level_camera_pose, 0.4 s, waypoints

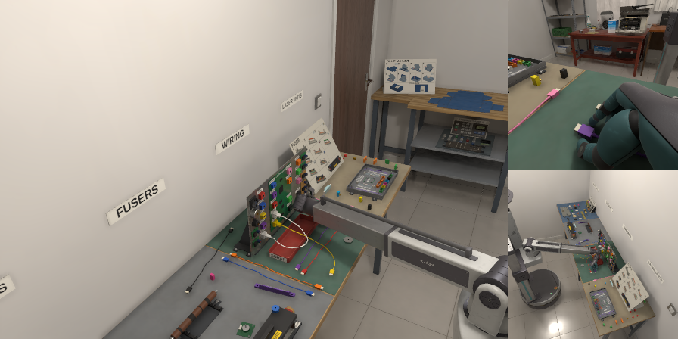R 306 1100 1528, 25 76 59, 92 0 -39, 11, tips 18 26 122, 16 68 123, 6 36 87, -9 31 79, -18 32 70. Base. Camera 1964, -3 47 88, 100 6 0
R576775632525576559592500461011t500500500i500500500m500500500r500500500l500500500 B500500500

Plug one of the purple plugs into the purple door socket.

R576776633525577559592500461000t497504500i500494499r500500499l500500501
